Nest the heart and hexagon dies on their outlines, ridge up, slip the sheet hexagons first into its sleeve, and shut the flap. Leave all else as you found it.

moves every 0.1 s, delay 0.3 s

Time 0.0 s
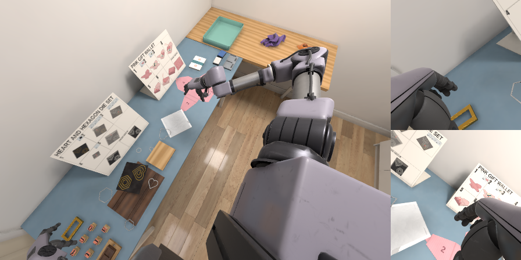C569 R498660368500600500412500547096t515488623i526605624m505606625r484606622l460602603e596583344 L355678194500600500588500453096t515512623i526395624m505394625r484394622l460398603e454638162 E439568

hold
R499500502501499500500t500503501i500497501m500496500r500496500l501497501e506529488 L505498499500502500500t500497501i500503501m500504500r500504500l501503501
R491502497500494500500t500507501i499493501m500493500r501493500l501495503e504568473 L513494498500504500500t500493501i499507501m500507500r501507500l501505503
R484505488499490500500t500510501i499490501m500490500r501491500l501493503e494578469 L519491495500506500500t500490501i499510501m500510500r501510500l501507503
R480506484500487500500t500511500i499490500m500490500r501490500l501495503e483564474 L525491495500508500500t500490500i499510500m500510500r501510500l501506503
R480506485501485500500t500510500i499491500m500489500r501490500l501495502 L532492495500510500500t500490500i499509500m500511500r501510500l501505502
R484507482500484500500t500510500i499490500m500489500r501489500l501494502 L538495494500512499500t500490500i499510500m500511500r501510500l501506502
R489508478500484500500t500510500i499490500m500489500r501489500l502492502 L539495493500513499500t500489500i499510500m500511500r501511500l502508502
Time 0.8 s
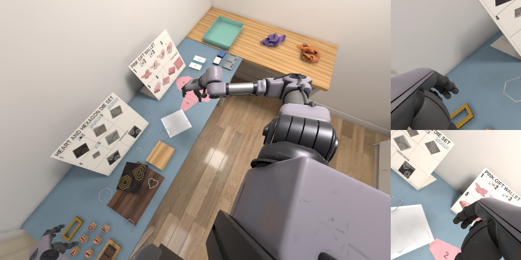C569 R494661366500600500408500539085t515497624i525596626m505597625r485597622l462596606e596603336 L361675193499600500585500447085t515503624i525404626m505403625r485403622l462404606e457639158 E439568

R495508476500484500500t500511500i499490500m500490500r501489500l502491502 L541495493501513499500t500489500i499510500m500510500r501511500l502509501
R502507475500486500500t500511500i499490500m500490500r501490500l502490501 L540496493501513499500t500489500i499510500m500510500r501511500l502509501
R506506475500488500500t500506500i500498500m500498500r500495500l502491500 L541497493500513499500t500495500i500502500m500502500r500505500l502508500
R509507475500489500500t500498500i500499500m500499500r500499500l501496500 L541497493500513499500t500502500i500501500m500501500r500501500l501503500
R511507477500490500500t500499500i500497500m500497500r500498500l500501500 L540498493501513499500t500501500i500503500m500503500r500501500l500501500
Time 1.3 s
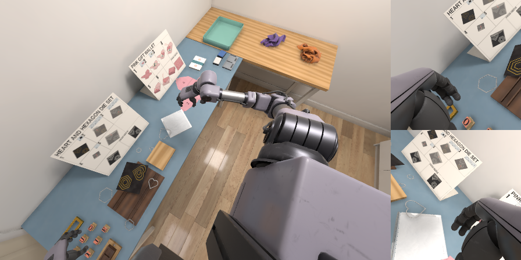C569 R488666354500600500401500512052t515513624i523580626m505580625r486580622l464584610e589621326 L379673189499600500571500430052t515487624i523420626m505420625r486420622l464417609e467640140 E439568

R512506477500490500500i500498500m500499500l500499500 L541498493501513499500i500502500m500501500r500502500l501503500
R513507477499490499500t501517497i499491498m500496499l501497500 L541499493500513499500t501483497i499509498m500504499
R514507477499491500500t500502500i500499500m500499500l500499500 L539500493500513500500t500498500i500501500m500501500l500501500
R514509479500492500500t500499500r500501500l500499500 L538503494501513500500t500501500r500499500l500501500
R513511481500493500500t499495501r500500499l500499500 L537507494501512499500t499505501r500500499
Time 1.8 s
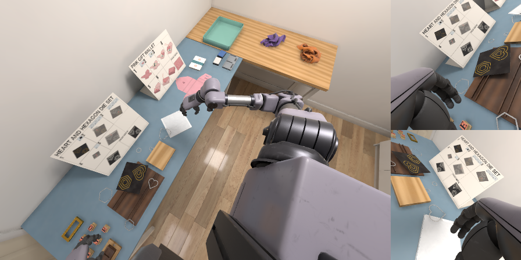C569 R493668343500600501400500492044t515516624i523575626m505576625r487575622l466578610e595617326 L402671186500600500554500416044t515484624i523425626m505424625r487425622l466423609e478630119 E439568

R508508487499495500500i500501500r500500499 L525506496500508499500i500499500r500501500
R504503494r500499500l500499500 L510503498r500501500
Rr500500501
hold
hold
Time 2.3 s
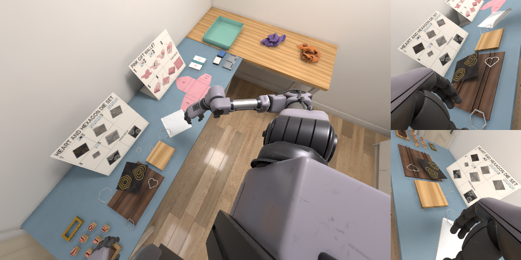C569 R499673333500600500402500480040t515519624i523574626m505575625r487575621l466576610e601613325 L419673184499600500537500407040t515481624i523426626m505425625r487426621l466425609e482614104 E439568

hold
B502499500
B512497501
R499500501 B527494501
B541491502
L498499502 B546489502
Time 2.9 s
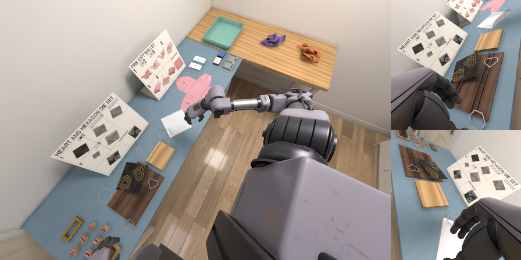C569 R499674332500600500402500480040t515519624i523574626m505575625r487575622l466575610e601613323 L417674183500600500536500407040t515481624i523426626m505425625r487426622l466425609e480614102 E439568

B542490502
B530493502
hold
hold
hold
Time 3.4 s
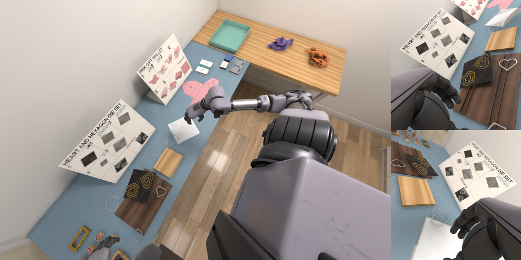C569 R497674334500600500402500480040t515519624i523574626m505575625r487575622l466575610e599615325 L416675185500600500537500407040t515481624i523426626m505425625r487426622l466425609e480615104 E439568

hold
hold
hold
R500501500 L500501500
R500506500e500506500 L500506500e500506500
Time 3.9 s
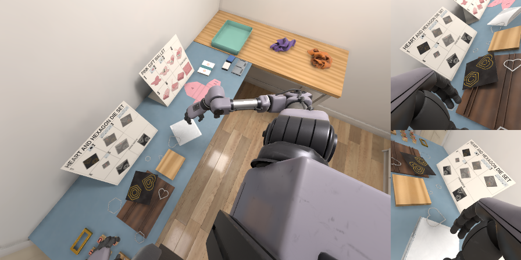C568 R499673333500600500402500480040t515519624i523574626m505575625r487575622l466575610e601613324 L418673183500600500537500407040t515481624i523426626m505425625r487426622l466425609e481614103 E439568

R500514500e500514501 L500514500e500514499
R500521500e500521500 L500521500e500521500
R500523500e500524499 L500523500e501524501
R500520500e500520501 L500520500e499520499
R500513500e500513503 L500513500e498513498
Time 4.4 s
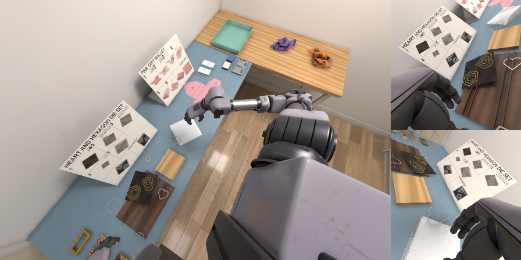C568 R499675333500600500402500480040t515519624i523574626m505575625r487575622l466575610e601615324 L418675183500600500536500407040t515481624i523426626m505425625r487426622l466425609e481616103 E439568

hold
R500501500
hold
hold
hold
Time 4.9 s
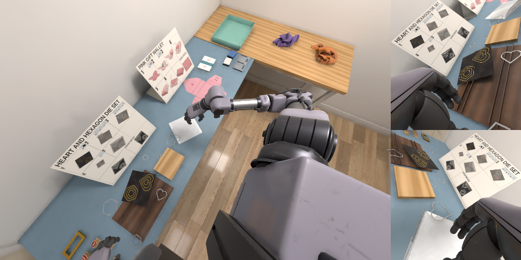C568 R499674334500600500402500481040t515519624i523574626m505575625r487575622l466575610e601614325 L417674186500600500536500407040t515481624i523426626m505425625r487426622l466425609e479615104 E439568

E506500
E526499
E557498
E592496
E622495
E638494
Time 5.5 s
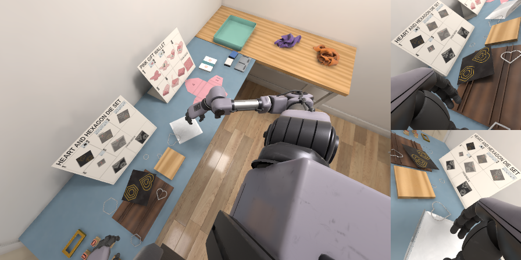C568 R500674334500600500402500482040t515519624i523574626m505575625r487575622l466575610e602614323 L416674186500600500535500406040t515481624i523426626m505425625r487426622l466425609e478615105 E440568

E641494
E630495
E608496
E573497
hold
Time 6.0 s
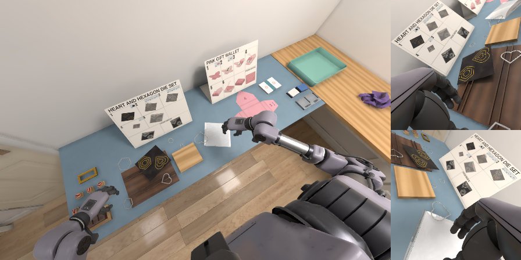C567 R554677323500600500405500533040t515519624i523574626m505575625r487575622l466575610e638617263 L409677236500600500484500401040t515481624i523426626m505425625r487426622l466425609e422618134 E474567

hold
hold
hold
hold
hold
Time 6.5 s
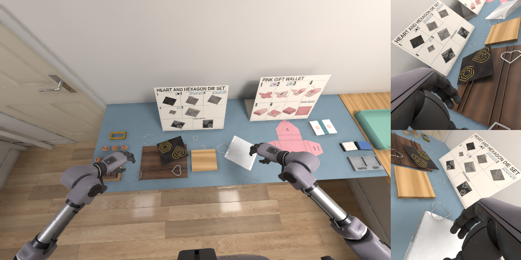C566 R581672288500600500431500573040t515519624i523574626m505575625r487575622l466575610e628613196 L411672278500600500440500420040t515481624i523426626m505425625r487426622l466425609e376613182 E497566

hold
B498496496
B494487484
B489474469
B483462454
B478452443
B475446435
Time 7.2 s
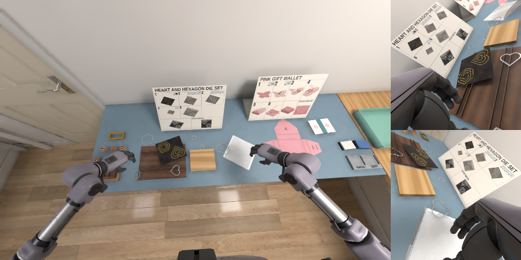C566 R584674283500600500433500574040t515519624i523574626m505575625r487575622l466575610e628614192 L414674277500600500439500421040t515481624i523426626m505425625r487426622l466425609e376615180 E497566

B474444431
B474444431
B475447435
B479454445
B483464456
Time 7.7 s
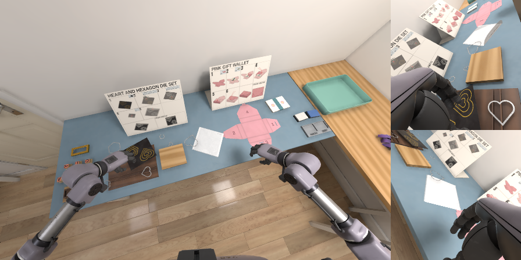C566 R587674283500600500434500575040t515519624i523574626m505575625r487575622l466575610e627614194 L417674279500600500437500422040t515481624i523426626m505425625r487426622l466425609e375615181 E497566

B489475469
B495489486
hold
hold
hold
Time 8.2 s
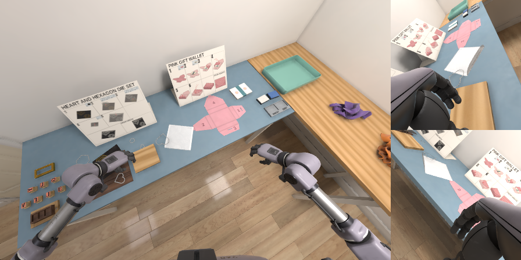C566 R587673290500600500431500573040t515519624i523574626m505575625r487575622l466575610e632613200 L417673280500600500440500420040t515481624i523426626m505425625r487426622l466425609e380614184 E497566

hold
hold
hold
Li500499500
Lt500506501i501493501m500507497r500503499
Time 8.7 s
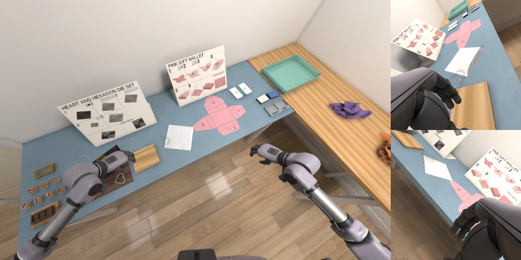C566 R585673291500600500431500572040t515519624i523574626m505575625r487575622l466575610e632613199 L415673280500600500441500420040t515481624i523426626m505425625r487426622l466425609e381614183 E497566

Lt500516502i502482502m500522483r501517490l502511498
Lt500525500i502475500m500530462r502531471l505527486
Lt500524497i502479497m500520461r502528454l507536465
Lm500507471r501515462l504523455
Ll501508470
Lm500501494r500501493l500499487
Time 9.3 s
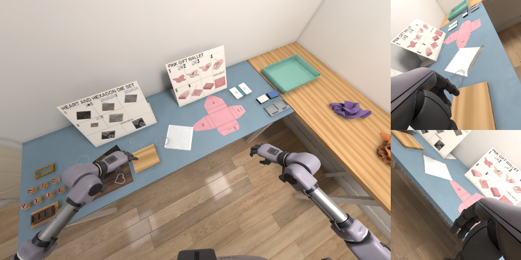C566 R585673291500600500431500572040t515519624i523574626m505575625r487575622l466575610e632613199 L415673280500600500441500420058t515501626i525402627m505454596r489453600l471447600e381614183 E497566

Lr500500495l500499496
Lt500499501i500498499r500499496
L498503506500493500500t501490502i500501500m500500499
L494507514500482500500t501487502i500504500
L492510520500474500500t500486499i499505499
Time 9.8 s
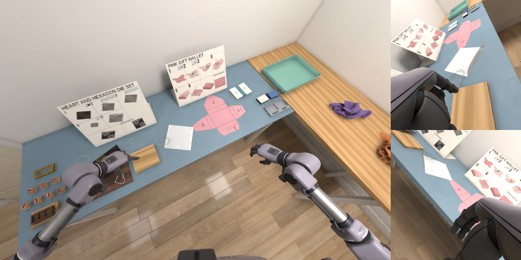C566 R585673291500600500431500572040t515519624i523574626m505575625r487575622l466575610e632613199 L415673280500600500441500420068t515512623i525400626m505457575r489461568l473462560e381614183 E497566

L490511523500470500500t500489494i500504498
L489512524500469501500t500490490
L489513526500467501500t500491487i500504497
L490513526500467501500t500491490i500507493
L489513526500466501500t500491494i500509489
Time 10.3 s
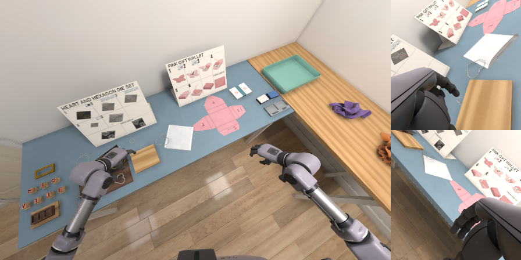C566 R585673291500600500431500572040t515519624i523574626m505575625r487575622l466575610e632613199 L411677289501600499474500403045t515493621i524409626m505457574r489460566l473462560e395630184 E497566

L488514526500466502500t500497498i500509487
L489514526500466502500t500497499i500509491
L489514526500467501500t500497499i500499501
L489514526500467501500t500495499i500499503m500500498r500500498l500500498
L488515527500466501500t500499500i500501498m500499500r500500499l500501500
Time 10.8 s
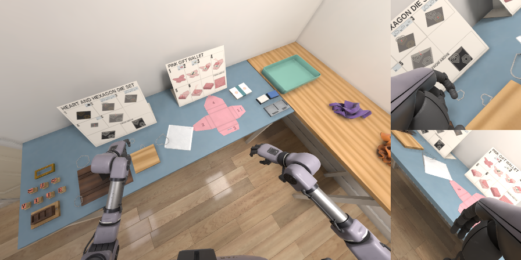C566 R585673291500600500431500572040t515519624i523574626m505575625r487575622l466575610e632613199 L405685302501600499533499406027t516481609i524422612m505457574r489460566l473462560e422648198 E497566

L489515526500467502500t500501500i500503496m500500501r500500501
L489515525500468502500i500502497m500500501r500500501l500500501
L489515524500470501500i500503499
L490515522500473501500t500499500m500500499r500500499l500500499
L491517518500476501500t500501500i500501500m500500499r500500499l500500499
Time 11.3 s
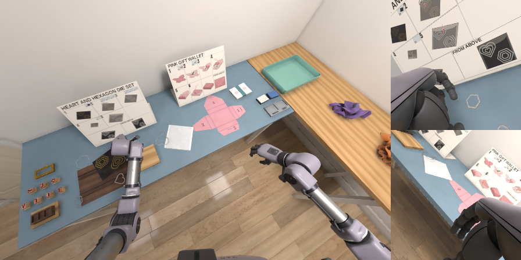C566 R585673291500600500431500572040t515519624i523574626m505575625r487575622l466575610e632613199 L399692315501600499580499440023t516479608i523425610m505456574r489460566l473463560e437650219 E497566

L495514512500483501500t500499500i500501500
L497506505t500501500m500500501r500500501
Ll500500501
hold
hold
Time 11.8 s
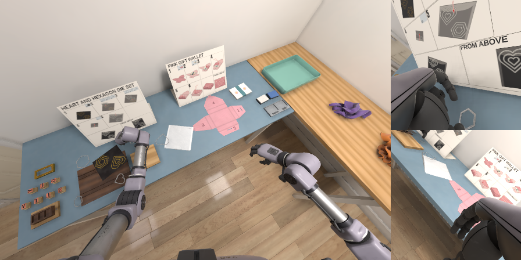C566 R585673291500600500431500572040t515519624i523574626m505575625r487575622l466575610e632613199 L396700324501600499597499477022t516479608i523427609m505456574r489460565l473463559e440645239 E497566

hold
hold
L499500500
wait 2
L500502500500499500500
L500509500501498500500
L501517499
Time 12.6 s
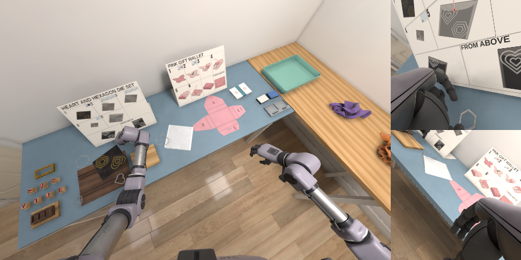C566 R585673291500600500431500572040t515519624i523574626m505575625r487575622l466575610e632613199 L395700324500600499597499477022t515479608i523428609m505456575r489460566l473463560e440645239 E497566

L501518499501499499500
L500513499
L499510500
L500508500
L501505500
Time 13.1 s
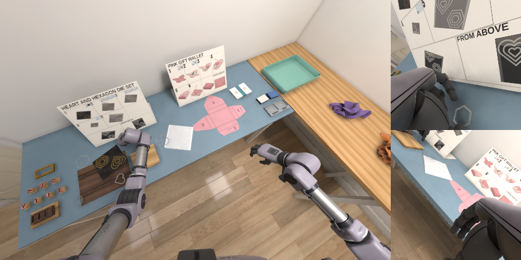C566 R585673291500600500431500572040t515519624i523574626m505575625r487575622l466575610e632613199 L395705324501600500598499478022t515480608i523428609m505456575r489460566l473463560e440644240 E497566

Li500499501
hold
Lt500496501i500502501
Lt500495501i499504501
hold
Li500504501
L501504498i500504501
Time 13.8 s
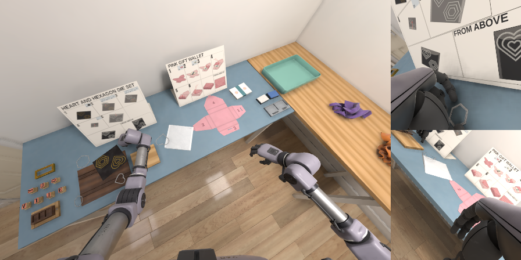C566 R585673291500600500431500572040t515519624i523574626m505575625r487575622l466575610e632613199 L395708324501600501598499479022t515479608i523429608m505456575r489460566l473463560e440644240 E497566

Li500504501
Lt501501500i500501500m500500499r500500499
Lt501499499i500501499m500500497r500500497l500500498
hold
Lt501497500i500503500m500500497r500500497l500500497
L501503498m500500497r500500497
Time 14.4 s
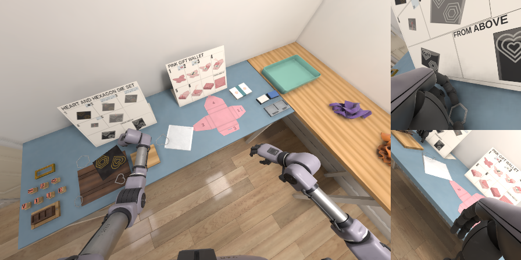C566 R585673291500600500431500572040t515519624i523574626m505575625r487575622l466575610e632613199 L395708324501600501598499479016t515476608i523434609m505456574r489460566l473463560e440644241 E497566

hold
L501502498t500498500m500500498r500499498l500499498
hold
L501501498
hold
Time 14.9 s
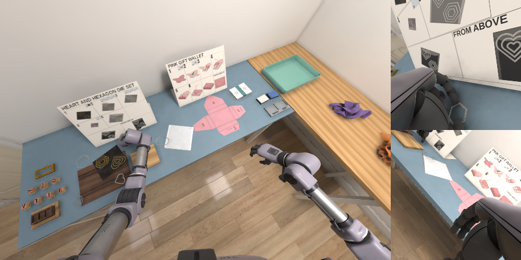C566 R585673291500600500431500572040t515519624i523574626m505575625r487575622l466575610e632613199 L395708324501600501598499479016t515476608i523434609m505456569r489460561l473463557e440644241 E497566

L501500498
hold
L500499499
L500497500
L500495500t501497499i500503499m500500499
L500492500
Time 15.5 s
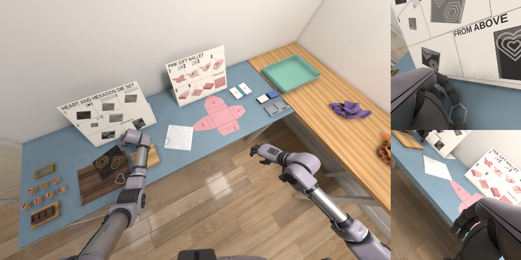C566 R585673291500600500431500572040t515519624i523574626m505575625r487575622l466575610e632613199 L395707324501600500598499479015t515476609i523434610m505456568r488459560l473462555e440644240 E497566

L500488500t500497499
L500482500
L500484500
L500491500
hold
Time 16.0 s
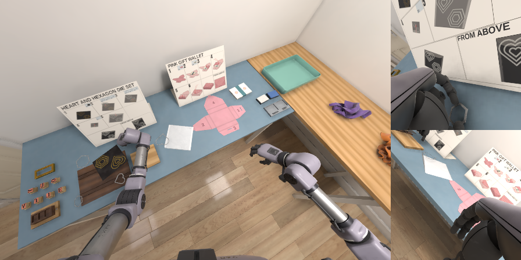C566 R585673291500600500431500572040t515519624i523574626m505575625r487575622l466575610e632613199 L395704324501600500598499479015t515476609i523434610m505456568r488459560l473462555e440645239 E497566

hold
L486493489498493500500
L472487477497486500500
L462488469496483500500
L461493467496482500500
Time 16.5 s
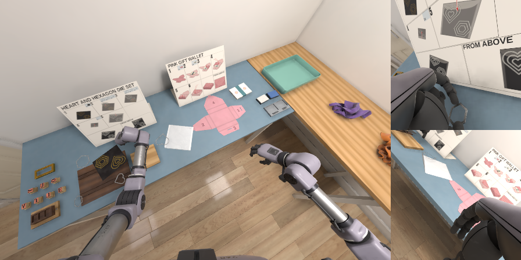C566 R585673291500600500431500572040t515519624i523574626m505575625r487575622l466575610e632613199 L395700324501600500598499479015t515476609i523434610m505456567r488459560l473462555e440645239 E497566

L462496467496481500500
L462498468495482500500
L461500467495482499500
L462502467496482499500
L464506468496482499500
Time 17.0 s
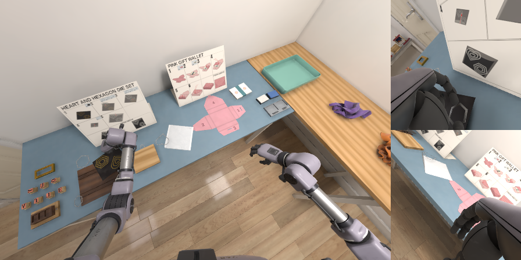C566 R585673291500600500431500572040t515519624i523574626m505575625r487575622l466575610e632613199 L378695309502600495600498508015t515476609i523434610m505456567r488459560l473462555e428644235 E497566

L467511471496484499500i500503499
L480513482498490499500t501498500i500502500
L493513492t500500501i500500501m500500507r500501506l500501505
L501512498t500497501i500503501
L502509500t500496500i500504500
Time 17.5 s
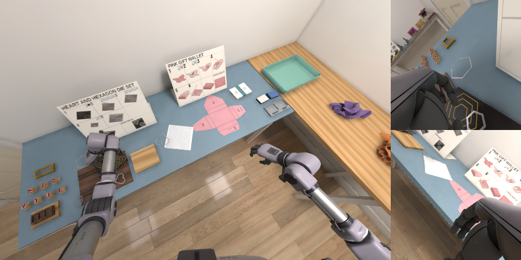C566 R585673291500600500431500572040t515519624i523574626m505575625r487575622l466575610e632613199 L359698291507599489592498539011t515473608i522437609m505456567r488459560l473462555e414640232 E497566

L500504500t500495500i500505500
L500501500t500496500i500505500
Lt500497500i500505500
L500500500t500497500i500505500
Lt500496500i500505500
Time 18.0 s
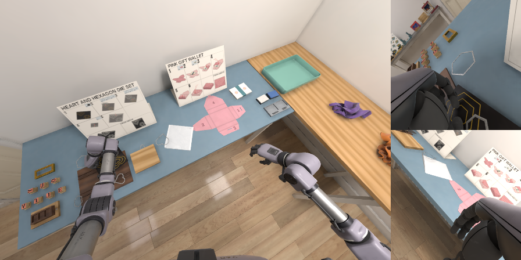C566 R585673291500600500431500572040t515519624i523574626m505575625r487575622l466575610e632613199 L358703289508599489591498542005t516469608i522442609m505456574r489460566l473463560e414640233 E497566

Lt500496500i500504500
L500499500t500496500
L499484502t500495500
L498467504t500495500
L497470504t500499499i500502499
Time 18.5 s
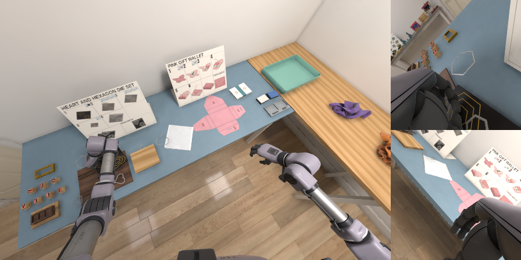C566 R585673291500600500431500572040t515519624i523574626m505575625r487575622l466575610e632613199 L358703289508599489591498542000t516463609i521449610m505456574r489460566l473463560e414640233 E497566

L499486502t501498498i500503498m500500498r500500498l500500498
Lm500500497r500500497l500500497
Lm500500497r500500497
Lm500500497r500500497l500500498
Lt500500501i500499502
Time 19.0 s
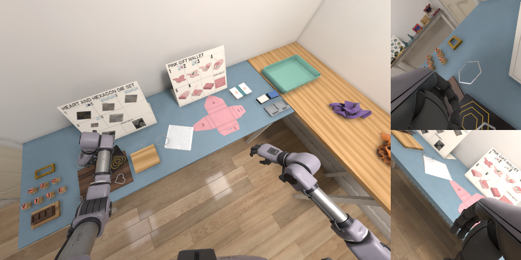C566 R585673291500600500431500572040t515519624i523574626m505575625r487575622l466575610e632613199 L357693290507599489591498542000t515461609i521450610m505456574r489460566l473462559e412639232 E497566

Lt499509510i501483514m500501500r500500499
Lt497530517i503461518m500500502r500500502l500500501
Lt500544513i504452510m500500504r500500504l500500502
Lt501538504r500500504l500500503
Lt502523497
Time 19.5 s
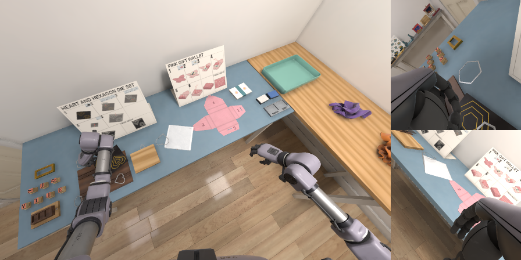C566 R585673291500600500431500572040t515519624i523574626m505575625r487575622l466575610e632613199 L357693290508599489591498542000t515463612i521445615m505456570r489460562l473462556e412639232 E497566

Li501494498
hold
hold
L501499501501512501500t500493501i500505501
L503498503502524502500t500489501i499509501
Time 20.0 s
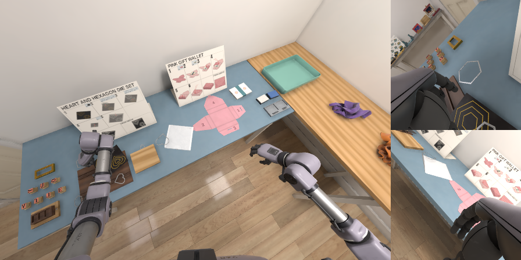C566 R585673291500600500431500572040t515519624i523574626m505575625r487575622l466575610e632613199 L357693290508599489591498542069t515510623i526397625m505456574r489460566l473462559e412639232 E497566

L504499502503529502500t500488501i499512501
L504500503503530502500t500489500i499511500
L503500503503530502500t500489500i499510500
L503500503504530502500t500489500i499510500
L503500502504530501500t500489500i499510500
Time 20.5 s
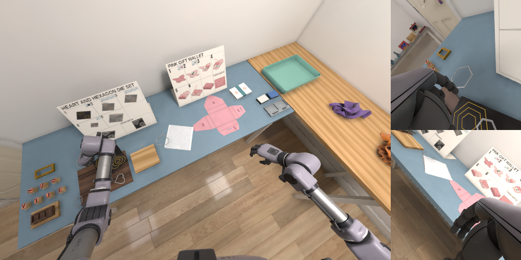C566 R585673291500600500431500572040t515519624i523574626m505575625r487575622l466575610e632613199 L358692291503599490599499516056t515501624i525405626m505456574r489460566l473462559e411641224 E497566

L503500502504530500500t500489500i499511500
L502500503505530500500t500490500i499511500
L502501503505530499500t500492500i499511500
L502501502504531499500t500493500i499510500
L502500503504530499500t500492500i500505500
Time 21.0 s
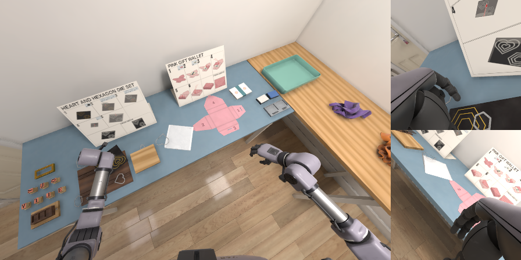C566 R585673291500600500431500572040t515519624i523574626m505575625r487575622l466575610e632613199 L359692293496600496593502463030t515484624i523422626m505456574r489460566l473462559e406641206 E497566

L502500503504529498500t500498500i500504500
L502501503504530497500t500497500
L501501503504530497500t500499500i500503500
L501500503504530497500t500494499i499507498m500500498r500500498l500500499
L501500503503529497500t500499500i500501500m500500501r500500501l500500501
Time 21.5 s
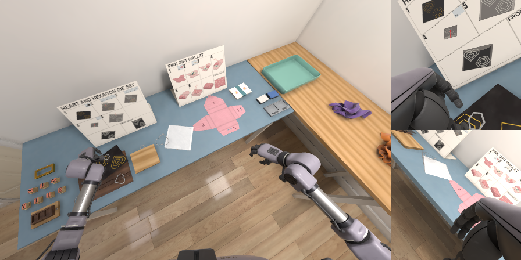C566 R585673291500600500431500572040t515519624i523574626m505575625r487575622l466575610e632613199 L360693295497600504560505420013t515473624i522435626m505456574r489460566l473462559e396633194 E497566

L500501503502528497500t499499500i500498500m500500501r500500501l500500501
L500501503502527497500r500500501
L500500503501526496500
L501500504501526496500
L501500505501528496500
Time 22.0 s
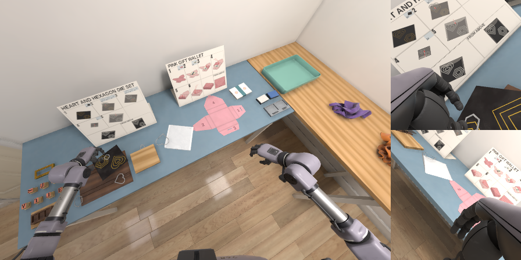C566 R585673291500600500431500572040t515519624i523574626m505575625r487575622l466575610e632613199 L362693297505599509513508401008t515470624i522438625m505457574r489460566l473463560e385623194 E497566

L501500505501528496500t501500500
L502500504500527495500
L502501504500524496500
L503502503500520497500
L502506501499512498500
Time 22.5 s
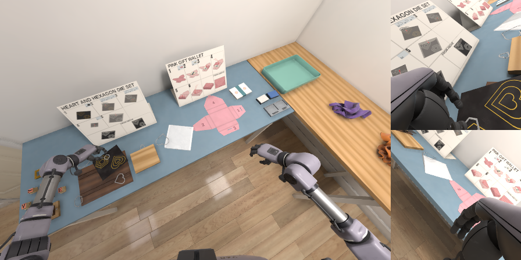C566 R585673291500600500431500572040t515519624i523574626m505575625r487575622l466575610e632613199 L362694298514599507466511407009t515470624i522437625m505456574r489460566l473462560e382620208 E497566

L502509499
L502509499
L500507498
L500504500
hold
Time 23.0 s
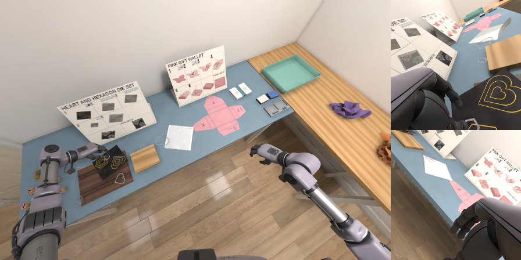C566 R585673291500600500431500572040t515519624i523574626m505575625r487575622l466575610e632613199 L363696299520598502441513420009t515470624i522437625m505456574r489460566l473462560e386621225 E497566

hold
hold
hold
hold
hold
hold
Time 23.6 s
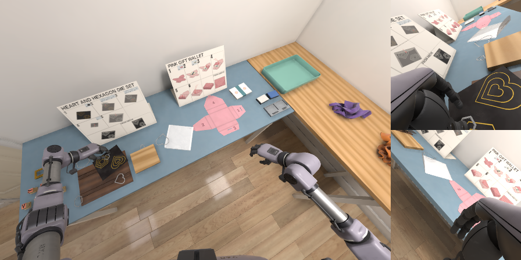C566 R585673291500600500431500572040t515519624i523574626m505575625r487575622l466575610e632613199 L364698299520598502442513420009t515470624i522437625m505456574r489460566l473462560e387622226 E497566

hold
L501502500501500500500
L502505501
L502506500501501500500
L501505500
L499503498
L499502498
L499502497t499501501
L499501496t499502501
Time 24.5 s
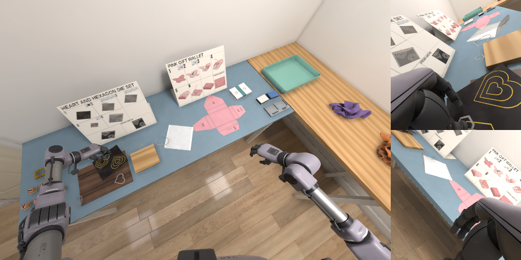C566 R585673291500600500431500572040t515519624i523574626m505575625r487575622l466575610e632613199 L364700299520598503441514420009t516470624i522437625m505456574r489460566l473462560e388622228 E497566

L499501495t498503501
L498501494t499505501
L497501493
L497501493t499506501
L498501494t499506501
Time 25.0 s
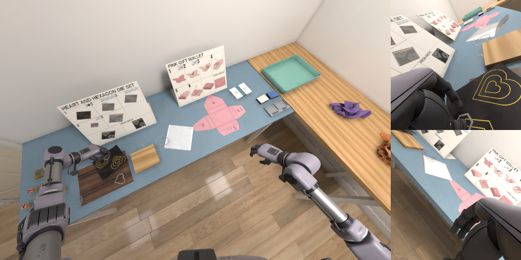C566 R585673291500600500431500572040t515519624i523574626m505575625r487575622l466575610e632613199 L364700298520598503441514421006t515467624i522437625m505456574r489460566l473462560e388622227 E497566

L498501494t499506501
L497502494t500506501
L496502494
hold
Lt500507501
